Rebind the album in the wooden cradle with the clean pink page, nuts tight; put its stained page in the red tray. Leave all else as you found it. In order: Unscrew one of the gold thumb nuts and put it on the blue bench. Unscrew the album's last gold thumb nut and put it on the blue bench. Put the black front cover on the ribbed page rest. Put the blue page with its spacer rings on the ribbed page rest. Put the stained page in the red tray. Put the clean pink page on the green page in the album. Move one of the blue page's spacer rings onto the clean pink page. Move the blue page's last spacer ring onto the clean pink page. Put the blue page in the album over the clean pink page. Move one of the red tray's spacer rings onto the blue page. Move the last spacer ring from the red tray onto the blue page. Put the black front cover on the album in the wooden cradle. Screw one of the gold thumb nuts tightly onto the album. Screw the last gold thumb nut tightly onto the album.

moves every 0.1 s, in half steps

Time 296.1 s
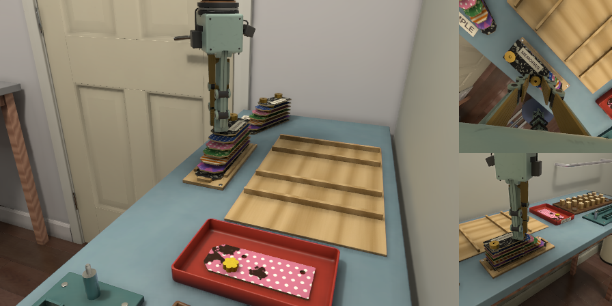C524 R497566458500600500527500404036e424398417

hold
hold
hold
hold
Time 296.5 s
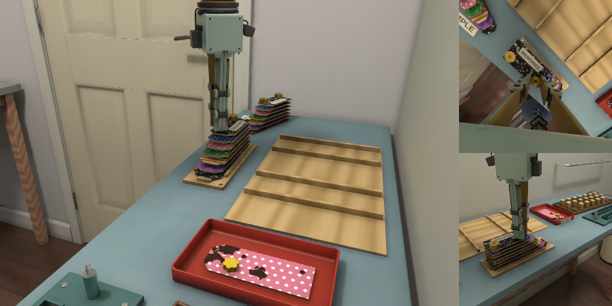C524 R497566458500600500528500404027e424398417

R500500500500510500500
R500500500500540500500
R500500500500570500500
R500500500500584500500
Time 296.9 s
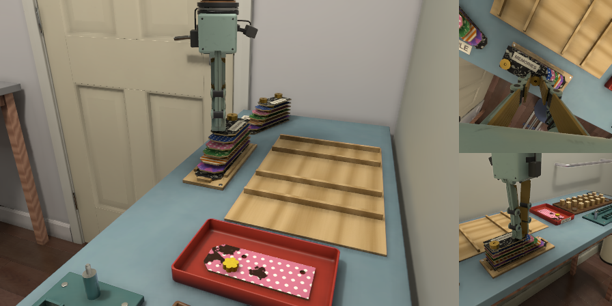C524 R497566458500600500494500400027e424398417

R500500500500584500500
R500500500500584500500
R500500500500584500500
R500500500500584500500
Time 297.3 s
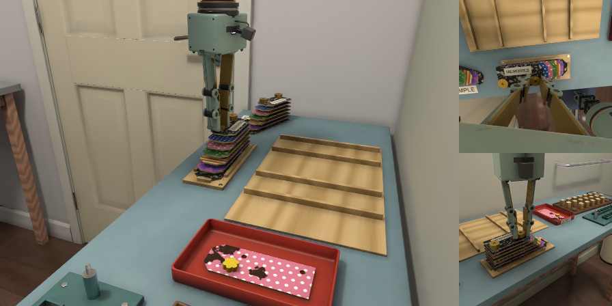C524 R497566458500600500438500421027e424398417

R500500500500584500500
R500500500500584500500
R500500500500584500500
R500500500500584500500
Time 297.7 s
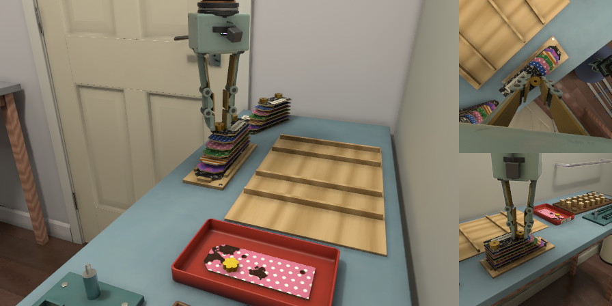C524 R497566458500600500404500471027e424398417

R500500500500584500500
R500500500500584500500
R500500500500584500500
R500500500500584500500
